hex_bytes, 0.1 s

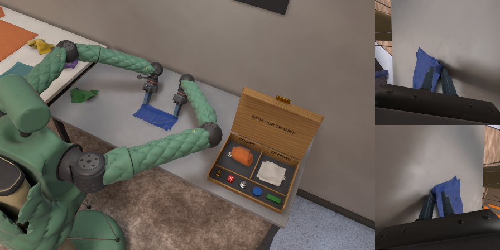R -14 1430 1239, -28 79 -55, -36 -62 -70, 20. L -199 1429 1332, -28 79 -55, 35 61 70, 20. Base. Camera 2258, 3 78 63, 100 -4 0

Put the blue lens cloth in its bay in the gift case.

7FD7E87B4800800800D1580281D7B0800800800D19800800800
